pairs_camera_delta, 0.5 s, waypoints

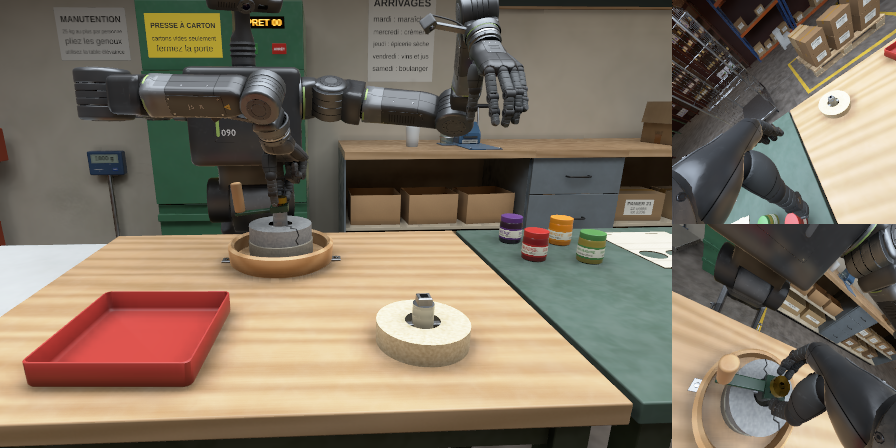R -116 -56 891, 0 97 26, 22 -25 94, 36, tips 16 21 124, 24 72 126, 7 72 125, -10 42 57, -22 41 52. L 268 -193 785, 0 96 27, -11 -27 96, 96, tips 15 12 123, 21 -106 124, 4 -106 125, -13 -107 122, -28 -104 102. Camera 326, 0 -96 -27

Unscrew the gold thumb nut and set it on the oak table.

R: position x=-1 y=-1 z=+0 rotation rx=+0.5 ry=+57.9 rz=+16.0 grip=+4 thumb thumb_x=-1 thumb_y=-2 thumb_z=+0 index index_x=+0 index_y=+2 index_z=-1 middle middle_x=+0 middle_y=+2 middle_z=+0 ring ring_x=+0 ring_y=-1 ring_z=+7 little little_x=+0 little_y=-1 little_z=+6 | L: position x=+0 y=+0 z=+0
